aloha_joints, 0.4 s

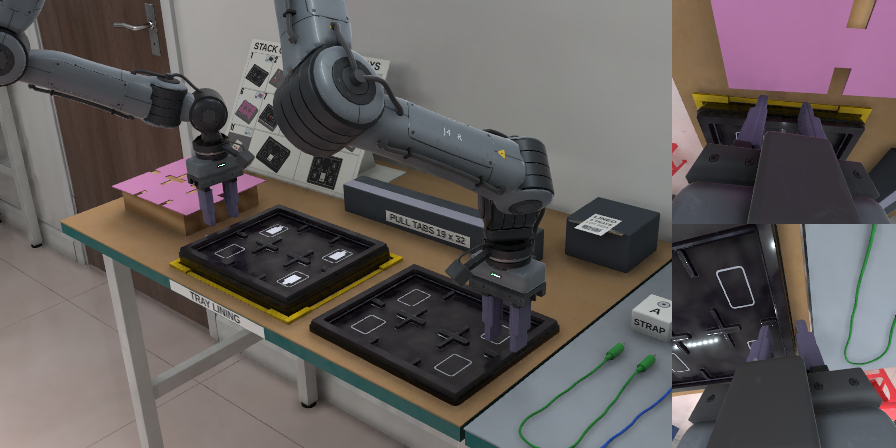R joints -37 33 19 91 -55 -43 49, 158 -487 48, 0 0 -100, -2 -100 0, 32. L joints -34 19 -25 109 -2 -71 117, 167 174 52, 0 0 -100, 100 -9 0, 42. Torso joints 653. Base. Camera -727 -1087 732, 62 66 -42, 70 -71 -7
[-0.590, 0.323, -0.428, 1.897, -0.029, -1.234, 2.035, 0.44, -0.654, 0.568, 0.328, 1.593, -0.961, -0.748, 0.859, 0.35, 0.653, 0.000, 0.000, 0.000]

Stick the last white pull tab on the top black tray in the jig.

[-0.599, 0.275, -0.390, 1.809, 0.013, -1.159, 2.081, 0.44, -0.654, 0.568, 0.329, 1.595, -0.962, -0.748, 0.860, 0.35, 0.653, 0.000, 0.000, 0.000]
